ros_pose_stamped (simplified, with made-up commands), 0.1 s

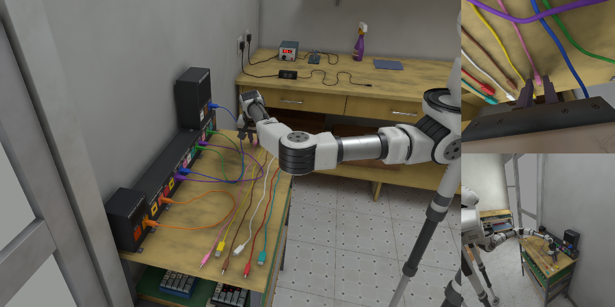R 769 -258 23, 0 -39 -92, 100 0 0, 20. Base. Camera 525 847 721, 25 -79 -56, -96 -29 -2
pose: {position: {x: 0.7687, y: -0.2582, z: 0.0234}, orientation: {x: 0.694, y: 0.691, z: -0.142, w: 0.141}}
gripper: {position: 0.0204}
base: {forward: 0.0000, left: 0.0000, turn_left: 0.000}

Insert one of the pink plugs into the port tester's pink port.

pose: {position: {x: 0.7687, y: -0.2582, z: 0.0134}, orientation: {x: 0.694, y: 0.691, z: -0.142, w: 0.141}}
base: {forward: 0.0002, left: 0.0000, turn_left: 0.000}
